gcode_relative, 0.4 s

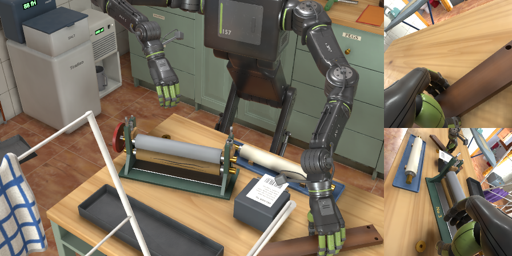R 435 -99 173, 0 0 -100, 55 84 0, 38, tips 15 21 124, 21 74 125, 4 74 125, -13 75 122, -28 77 109. L 667 470 16, -1 1 -100, -79 -61 0, 52, tips 15 -14 124, 21 -81 125, 4 -81 125, -12 -81 121, -28 -76 109. Base. Camera 1567 557 1011, -72 -37 -59, -45 89 0

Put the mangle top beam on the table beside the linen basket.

T1 G91 G1 X-0.1 Y-0.4 Z0.0 A0.0 B0.0 C0.0 S38.5
T2 G91 G1 X-0.2 Y0.0 Z-1.2 A0.0 B0.0 C0.0 S61.5
T2 M100 (thumb) -0.1 37.2 8.1
T2 M100 (index) 0.2 -23.6 3.2
T2 M100 (middle) -0.2 -16.4 2.2
T2 M100 (ring) -0.1 -9.6 0.2
T2 M100 (little) 0.0 -5.8 0.0
